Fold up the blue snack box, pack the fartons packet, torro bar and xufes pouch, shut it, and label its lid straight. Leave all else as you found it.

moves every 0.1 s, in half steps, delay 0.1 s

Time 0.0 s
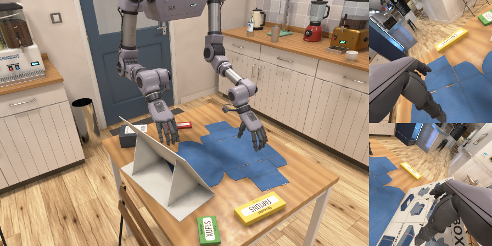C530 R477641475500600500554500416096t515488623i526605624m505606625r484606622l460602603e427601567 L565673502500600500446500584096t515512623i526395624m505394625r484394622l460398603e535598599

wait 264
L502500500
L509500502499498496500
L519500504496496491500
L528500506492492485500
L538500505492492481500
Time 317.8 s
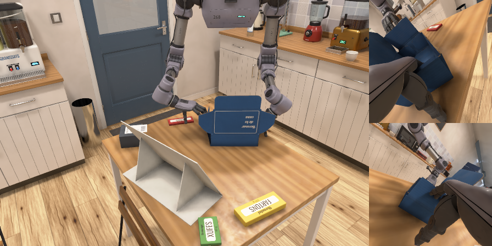C530 R508669553537593496592462492096t515488623i526605625m505605625r484604623l461600604e482618631 L586696551496600500600504494096t515512623i526395624m505394625r484394622l460398603e611620620

R506498499t500506501i500496501m500496500r500497499l501497502
R520494499500498500500t500507502i500498501m500499500r500494500
R533492500500496500500t500513503i500494502m500497501
R537492500t500501500i500498500m500497500
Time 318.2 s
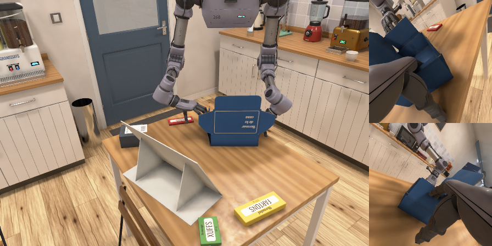C530 R509669553538593496592462492096t515492624i526602626m505604625r484603622l461598605e483618631 L586696551496600500600504494096t515512623i526395624m505394625r484394622l460398603e611620620

R537494500502496500500t500502500i500498500m500496500r500498500l500499500
R534500498t500501499i500498499m500496500r500496500l500498501
R534506498t500504500i500498499m500495500l500499500
R534508498t500502500i501504499m500499500r500497500l500499501
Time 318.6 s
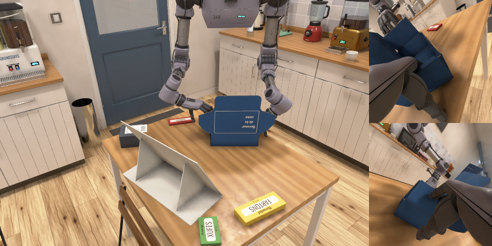C530 R517668553538593498592462494086t515497625i525595627m505599625r485599622l461597606e491619630 L586696551496600500600504494096t515512623i526395624m505394625r484394622l460398603e611620620

R534510498t500511501i500502499m500497500r500497500l501496502
R533516499t501524500i500497500m500494500r500497500
R531520499t502536498i499488501m500490500
R531522499t502531495i499487499m500490499r500497500l501498501
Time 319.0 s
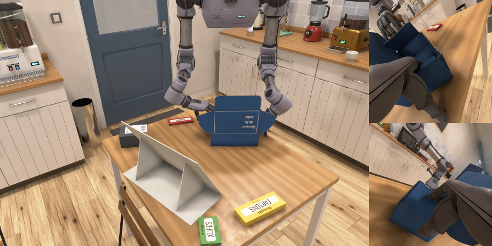C530 R524670553538592498592462494070t515508625i524591628m505594625r485595622l462594607e499620629 L586696551496600500600504494096t515512623i526395624m505394625r484394622l460398603e611620620

R528526497499500502500t501519495i499488497m500487499r501494500l501495502
R530538497t498476501i501505495m500499500r501493500l501494502
R522544499t498474503i501509496m500499501r501492500l502493501
R509546502t497470504i501507498
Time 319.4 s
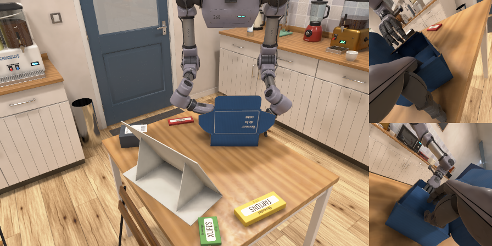C530 R530675552538593498592462494027t517537621i523577626m505581625r485589622l463589609e505620627 L586696551496600500600504494096t515512623i526395624m505394625r484394622l460398603e611620620

R500558508i500496500m500495500r501492500l501493500
R500570510t493463506i499495501m500497500r500496500l501497500 Lm500498501
R505576511t493473509r500498500l500499500
R509500504t492465512i500497501m500498500r500498500l500498500 L507500504500500500500
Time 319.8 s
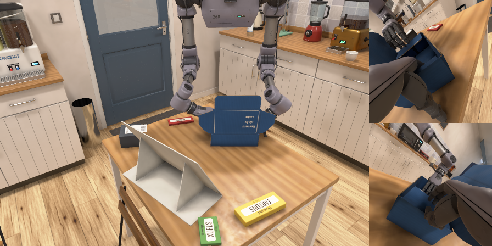C530 R529679551537593497593463495019t522547612i524581625m505581625r486581622l465581610e505620625 L585696551496600500600504493096t515512623i526395624m505396625r484394622l460398603e611619620

R514492505500500500500t490455515i500497500m500495500 Lm500496501
Rt490451510 Lm500497500
R496516501t490451504
Rt489449503 Lm500501499
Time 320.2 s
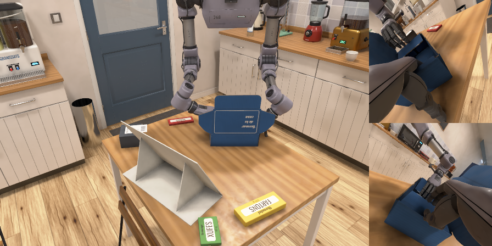C530 R530677551537593498593463495025t520538619i523578625m505578625r486579622l465579610e505620625 L586696551495600500600505493096t515512623i526394624m505392626r484394622l460398603e612620621

R501518504t488450501
R497520503t488450499 Lm500502499
R495522503t487452498
R493520504t487455498 Lm500502500
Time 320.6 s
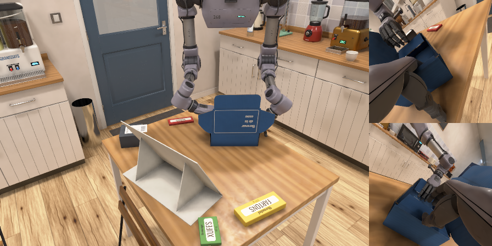C530 R531675551537593498593463494032t519530622i523578625m505578625r486579622l465579610e506620626 L586696551495600500600505494096t515512623i526394624m505392625r484394622l460398603e611620621

Rt487457498
R493520504t488460498 Lm500503501
R492518502t488461498
R492516502t489463499
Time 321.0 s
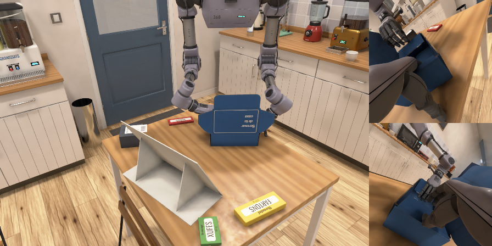C530 R531675552537593498593463494034t518529622i523578625m505578625r486579622l465579610e506620626 L586696551495600500600505494096t515512623i526394624m505392625r484394622l460398603e611620621

R492514502t489466499 Lm500503501
R492512502t490468500
Rt493472500
Rt494474500
